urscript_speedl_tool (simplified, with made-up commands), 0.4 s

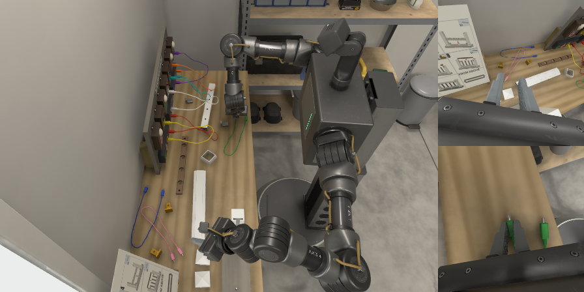R 90 1301 1151, 4 88 47, 100 0 -9, 12. L -62 925 340, -61 71 35, 50 0 87, 26. Base. Camera 2101, 0 81 59, 100 0 0

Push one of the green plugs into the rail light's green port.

right: speedl(in_tool([-0.014, -0.029, -0.200, 0.31, 0.09, -0.56]), a=5)
right: rq_move(255)
left: speedl(in_tool([0.000, 0.000, 0.000, 0.00, 0.00, 0.00]), a=5)
left: rq_move(194)
set_base([0.000, 0.000, 0.000])
